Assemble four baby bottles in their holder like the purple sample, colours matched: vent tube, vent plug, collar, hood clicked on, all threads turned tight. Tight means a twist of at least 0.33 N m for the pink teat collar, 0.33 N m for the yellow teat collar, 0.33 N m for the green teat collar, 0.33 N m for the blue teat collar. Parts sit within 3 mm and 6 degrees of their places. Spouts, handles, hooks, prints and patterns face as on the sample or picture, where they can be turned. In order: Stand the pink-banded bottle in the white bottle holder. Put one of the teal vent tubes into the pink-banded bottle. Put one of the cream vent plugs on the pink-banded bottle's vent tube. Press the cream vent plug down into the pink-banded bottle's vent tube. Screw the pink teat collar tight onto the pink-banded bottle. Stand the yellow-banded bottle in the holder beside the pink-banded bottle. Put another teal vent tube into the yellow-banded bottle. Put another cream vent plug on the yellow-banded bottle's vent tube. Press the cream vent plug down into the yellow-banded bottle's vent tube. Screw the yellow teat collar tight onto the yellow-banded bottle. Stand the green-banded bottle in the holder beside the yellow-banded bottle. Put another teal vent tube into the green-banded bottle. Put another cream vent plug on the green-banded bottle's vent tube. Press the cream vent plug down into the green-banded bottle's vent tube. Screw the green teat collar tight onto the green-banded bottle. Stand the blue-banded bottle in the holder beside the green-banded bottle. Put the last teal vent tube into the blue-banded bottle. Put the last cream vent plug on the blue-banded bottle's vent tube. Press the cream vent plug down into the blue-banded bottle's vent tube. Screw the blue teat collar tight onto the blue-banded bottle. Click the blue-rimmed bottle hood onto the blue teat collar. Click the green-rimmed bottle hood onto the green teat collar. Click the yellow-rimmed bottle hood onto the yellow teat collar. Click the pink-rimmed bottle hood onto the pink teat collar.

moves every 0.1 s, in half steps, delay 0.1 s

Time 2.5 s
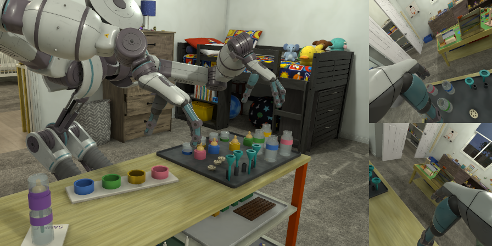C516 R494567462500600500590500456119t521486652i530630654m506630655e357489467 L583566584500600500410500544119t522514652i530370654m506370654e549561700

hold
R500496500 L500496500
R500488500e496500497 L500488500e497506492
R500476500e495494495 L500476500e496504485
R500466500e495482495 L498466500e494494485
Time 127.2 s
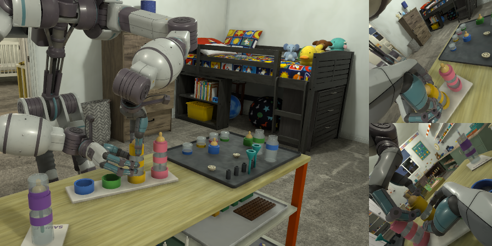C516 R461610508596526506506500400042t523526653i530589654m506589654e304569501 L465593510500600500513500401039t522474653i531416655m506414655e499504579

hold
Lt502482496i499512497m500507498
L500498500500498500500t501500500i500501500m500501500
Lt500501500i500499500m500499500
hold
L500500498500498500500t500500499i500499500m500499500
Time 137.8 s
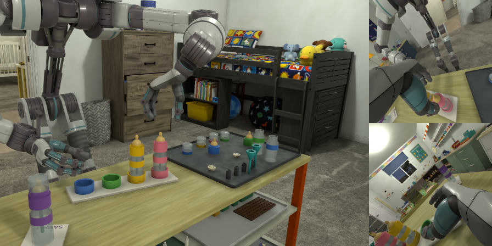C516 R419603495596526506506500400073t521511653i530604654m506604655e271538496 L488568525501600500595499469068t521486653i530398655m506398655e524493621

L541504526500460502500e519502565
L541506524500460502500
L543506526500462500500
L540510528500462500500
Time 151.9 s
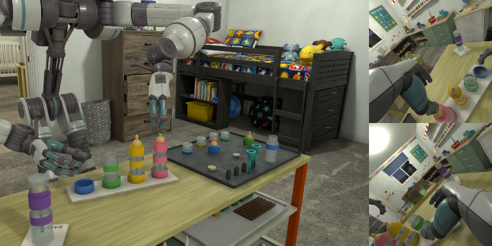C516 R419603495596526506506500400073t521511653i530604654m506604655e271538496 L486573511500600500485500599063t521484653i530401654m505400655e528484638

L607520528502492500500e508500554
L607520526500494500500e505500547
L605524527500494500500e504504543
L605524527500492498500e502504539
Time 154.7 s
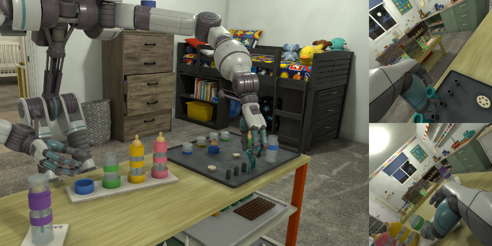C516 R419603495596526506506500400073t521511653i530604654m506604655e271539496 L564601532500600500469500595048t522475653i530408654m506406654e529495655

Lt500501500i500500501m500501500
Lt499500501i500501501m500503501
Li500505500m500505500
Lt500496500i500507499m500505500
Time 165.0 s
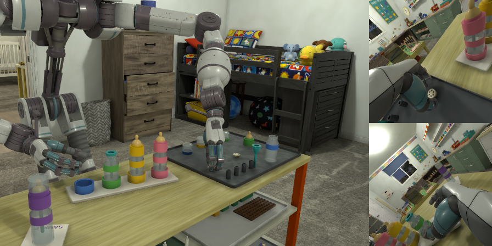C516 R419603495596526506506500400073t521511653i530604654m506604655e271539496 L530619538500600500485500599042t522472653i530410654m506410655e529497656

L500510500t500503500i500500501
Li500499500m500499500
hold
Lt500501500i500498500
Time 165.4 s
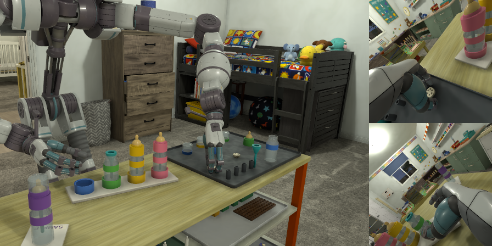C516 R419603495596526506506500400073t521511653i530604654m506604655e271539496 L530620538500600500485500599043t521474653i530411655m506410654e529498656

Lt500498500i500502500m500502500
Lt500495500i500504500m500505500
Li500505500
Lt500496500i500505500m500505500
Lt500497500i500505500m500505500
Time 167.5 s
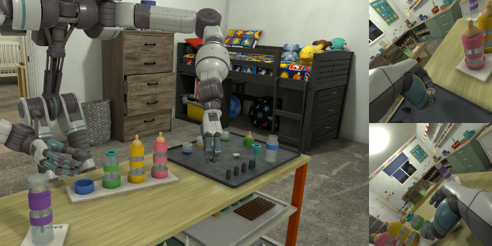C516 R419603495596526506506500400073t521511653i530604654m506604655e271539496 L526607534500600500485500599021t522464653i530423655m505423655e529492656

L429436433e497476449
L423446432502504502500
L421450430t502483495i500511497m501507497
L419456432500504500500t501484496i500510497
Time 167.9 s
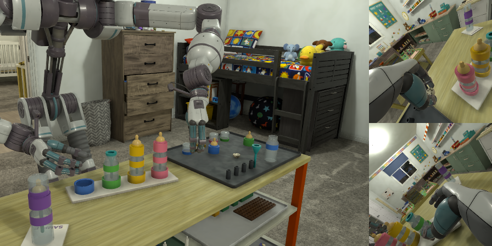C516 R419603495596526506506500400073t521511653i530604654m506604655e271539496 L508593518500600500488500599021t522464653i530423655m505423655e529486644

L417458433500504500500e490488432
L413460435500504500500e486484427
L408464438500504500500e484490427
L405470444498504500500e484496431
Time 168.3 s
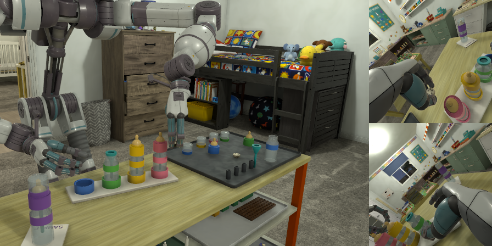C516 R419603495596526506506500400073t521511653i530604654m506604655e271538496 L492585506500600501491499600021t522465653i530423655m506423655e527484633

L400472451498504500500e482500433
L395476460e479502434
L391488474500504500500e478510440
L388502490t501481495i499511496e480518446
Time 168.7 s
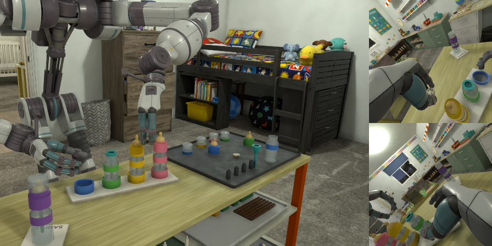C516 R419603495596526506506500400073t521511653i530604654m506604655e271539496 L470580496500600500493500600021t522465653i530423655m506423655e523484618

L392512506500504502500t501483495i499510497e482526457
L400520518t502481495i499511497e485530465
L426518520t502479494i500513496m500508497
L449512515t502477493i500515495m500509496
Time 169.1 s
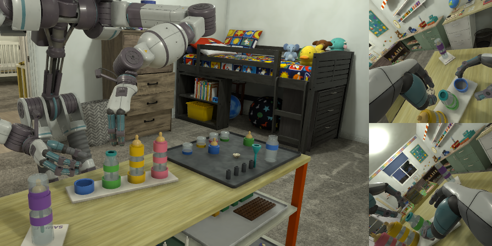C516 R419603495596526506506500400073t521511653i530604654m506604655e271539496 L448583498500600500495500600021t522464653i530423655m506423655e519489608

L475506508
Lt501483495i499510496m501507497
Lt501484496i499509497m501506498
hold
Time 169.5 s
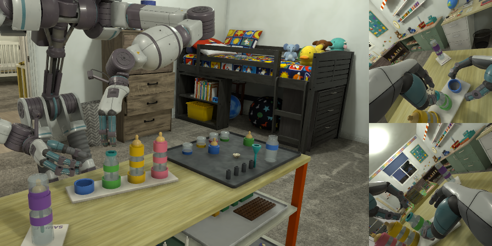C516 R419603495596526506506500400073t521511653i530604654m506604655e271539496 L444584499500600500495500600020t522464653i530423654m506424655e518492606

L500502500
L500512500
L500522500
L502526500
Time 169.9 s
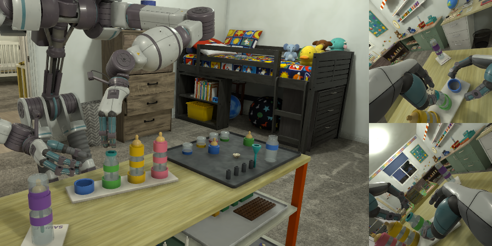C516 R419603495596526506506500400073t521511653i530604654m506604655e271539496 L444585499500600500495500600021t522464653i530423654m506423655e518492606

L502524498
L500522498e497508495
L498518500e497506495
L500510502
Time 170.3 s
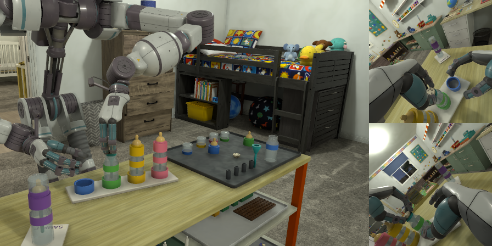C516 R419603495596526506506500400073t521511653i530604654m506604655e271539496 L444590499500600500495500600021t523464653i530423654m506424654e518496606

Lt500481495i499511497m500506498
L502510502t500478494i499513496m500507498
Lt501476492i499514495
Lt500482495i500510497m501505498
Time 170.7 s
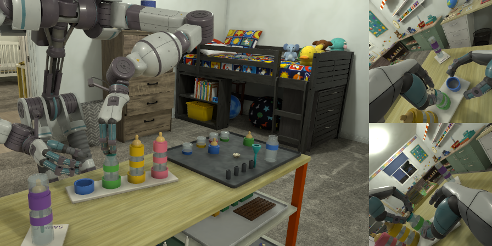C516 R419603495596526506506500400073t521511653i530604654m506604655e271539496 L444590499500600499495501600020t523465653i530424654m505425654e517496606

L502508502t500494499i500503499m500502500
L502506502t500501500i500499500m500499500
L502504500502498500500
Lt500500499i500499500m500498501
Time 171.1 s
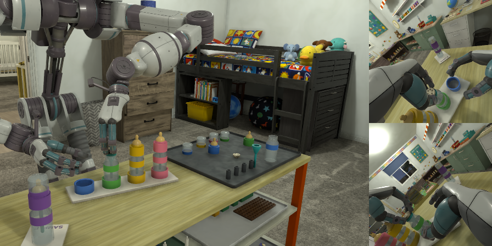C516 R419603495596526506506500400073t521511653i530604654m506604655e271539496 L444590499500600500495500600023t523467654i530423655m505424653e517496605

Lt500500499i500499500m500498501
L502502502500498500500t500502500i500496500m500495501
L502498502t499506500i500491500m500489501
L500496502m500487501
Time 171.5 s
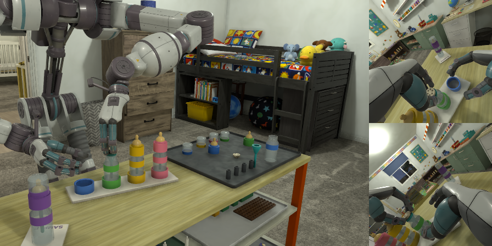C516 R419603495596526506506500400073t521511653i530604654m506604655e271539496 L444590499500600500494500600027t523468653i530420655m505422653e517496605

L500488500t499502500i500495500m500492501
L500482500t499499500i500499500m500499500
L500474498t499498500
L503474494
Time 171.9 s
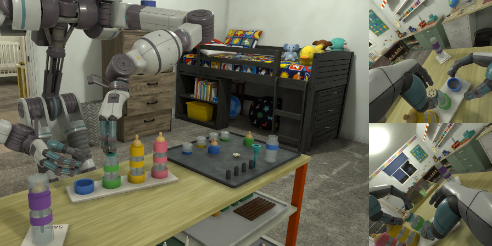C516 R419603495596526506506500400073t521511653i530604654m506604655e271539496 L444587499500600500494500600038t522471653i530414655m505413654e518494606

L507482483
L510492471e492484483
L511500465
L511506467
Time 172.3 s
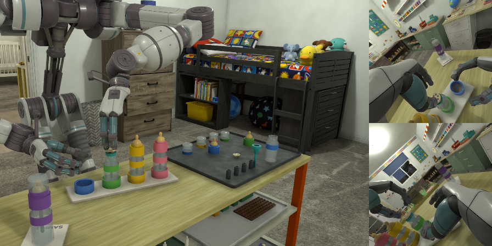C516 R419603495596526506506500400073t521511653i530604654m506604655e271539496 L446584494500600500494500600037t521471653i530414655m505413654e517491603

L505516480
L503520490
L502520498
L502520500
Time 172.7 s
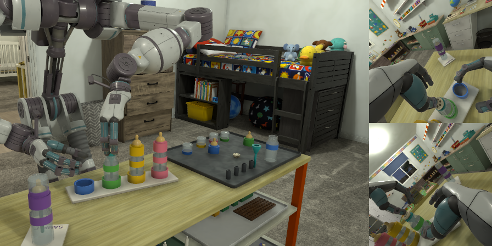C516 R419603495596526506506500400073t521511653i530604654m506604655e271539496 L447587491500600500494500600037t521471653i530414655m505413654e516493601

L500524500
L500526500
L502528502
hold
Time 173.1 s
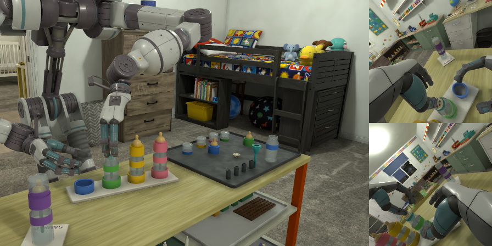C516 R418603496596526506506500400073t521511653i530604654m506604655e271539496 L447588491499600501494499600036t521470652i530414655m505413654e515495601

Lt501500501
L502526500
R505500497 L502524500t501504501i500497500m500497500
R516504498 L502508500t502509501i500493500m500494500e501504504
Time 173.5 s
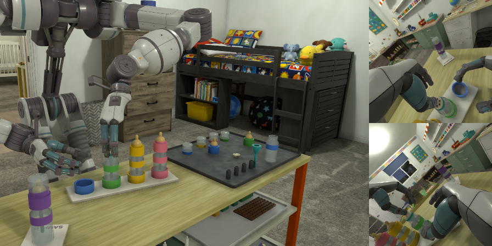C516 R419603496596526506506500400073t521511653i530604654m506604655e271539496 L447588491499600502494498600036t521470653i530413655m505413654e515494601

R530508500 L506488503t502514501i500490500m500491500
R540508502 L518458515t501519501i500490500m500490500
R546510505 L538434532496496499500t500510500
R547510509 L559438551498492500500t499502499e534452570
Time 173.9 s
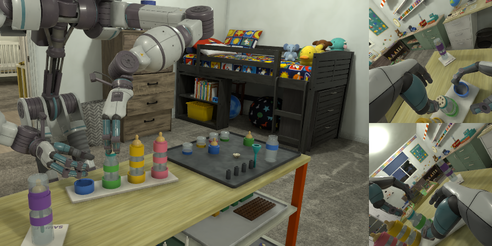C516 R425605495597526506506500400073t521511653i530604654m506604655e274543496 L449583493500600500493500600062t522485654i530403655m505403654e517492603

R547512509 L573460565500490500500e536460584
R546512503 L581476568500490500500t499497500e535474594
R544512500 L585486569500488500500e530484597
R536512503 L585496571502486500500e526490597
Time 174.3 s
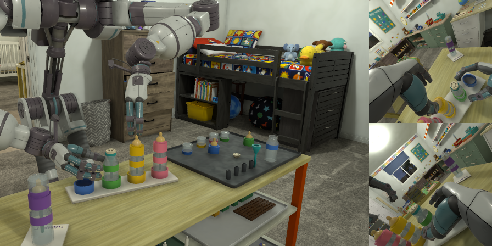C516 R436608497596526506506500400073t521511653i530604654m506604655e283553498 L467574508500600499485501599062t521484653i530401655m505401654e525483626

R528508504 L582500573502486500500e522494598
R520506503 L582504573502488500500e516494595
R516506500 L582510573502488500500e512500597
R510504501 L582514573502488500500e508506596
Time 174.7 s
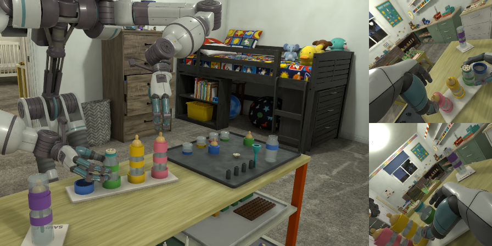C516 R441609497596526506506500400073t521511653i530604654m506604655e287556498 L483574522500600500477500597062t521483653i530401655m505401654e529482642

R504502501 L580520574500486500500e504506596
L580524574500486498500e501506591
L578522572500488498500e497506589
L578524572502488500500e494508586
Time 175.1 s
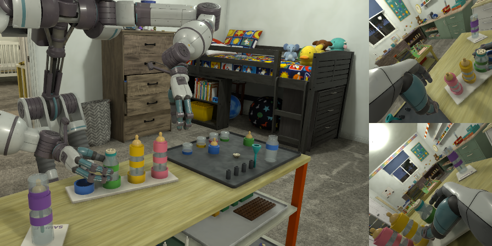C516 R442609497596526506506500400073t521511653i530604654m506604655e288557498 L500578537500600499467501594062t521483653i530401655m505401654e530484662

L578526574502486500500e490508583
L580524574500486500500e486506581
L578524574500488500500e484506579
L578522574502488500500e483506574
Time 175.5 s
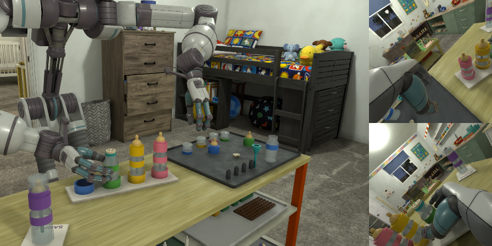C516 R442609497596526506506500400073t521511653i530604654m506604655e288557498 L517583553500600499458500591062t521483653i530401655m505401654e527485681

L578522574502486498500e482504570
L578522574500486498500e480502568
L578522576500488500500e479502564
L580520574500488500500e477504559
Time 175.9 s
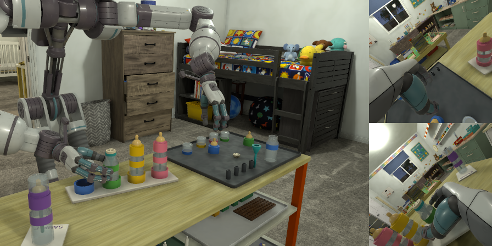C516 R442610497596526506506500400073t521511653i530604654m506604655e288557498 L535589571500600500449500586062t521483653i530401655m505401654e522486699

L580518574500486500500e478502551
L578522574500486500500
L578526576502488500500
L578520574500488498500
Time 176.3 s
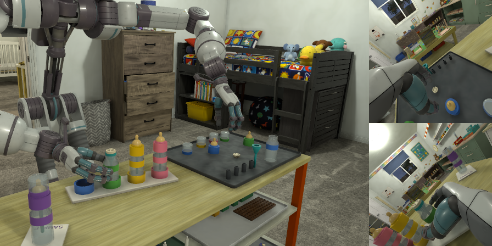C516 R442610497596526506506500400073t521511653i530604654m506604655e288557498 L552593587499600500441500581062t521483653i530401655m505401654e517487710

L578520574500486498500
L578522574500486500500e486500526
L578522574500488500500
L577520570500490498500
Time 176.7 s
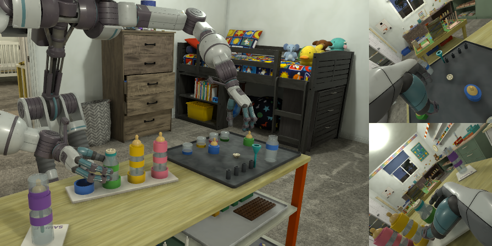C516 R442609497596526506506500400073t521511653i530604654m506604655e288557498 L567597601499600500435500576062t521483653i530401655m505401654e515488715

L569520565
L553514550500496498500
L535510535
L518504517
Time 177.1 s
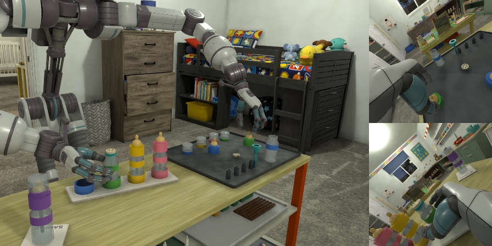C516 R442609497596526506506500400073t521511653i530604654m506604655e288557498 L580601613500600500431500573062t521483653i530401655m505401654e513489719

hold
hold
hold
Rt500501500i500498500m500498500 L498520500
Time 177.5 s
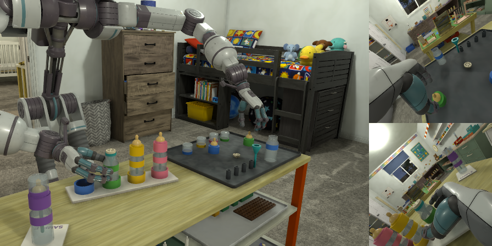C516 R442609497596526506506500400073t521511653i530604654m506604655e288557498 L581601615500600500431501573062t521483653i530401655m505401654e512489719

Rt500505500i500495500m500496500 L498540502
Rm500496500 L498562502
Rt500503500i500498500m500499500 L500570502
Rt501511499i500492500m500496499 L498564500
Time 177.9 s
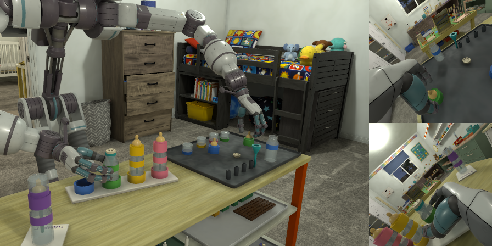C516 R442609497596526506506500400065t521515653i530600654m506601655e288557498 L581611615500600500431500573062t521483653i530401655m505401654e514491716

Rt500501500i500499500m500499500 L500544500500500500500
Rt500506500i500496500m500497500 L500520500
Rt500496500i500504500m500501500 L500506502
Rt500497500m500501500
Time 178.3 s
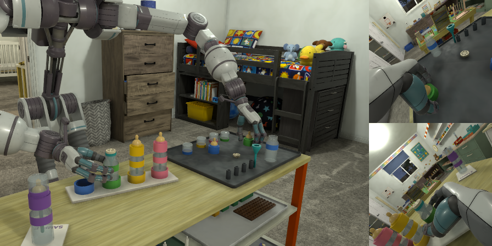C516 R442609497596526506506500400057t521520653i530597654m506598654e288557498 L581619615500600500431500573062t521483653i530401655m505401654e516494712

R500500500
Lt500499500i500502500m500501500
Lt500495500i500505500m500505500
hold
Li500505500m500505500
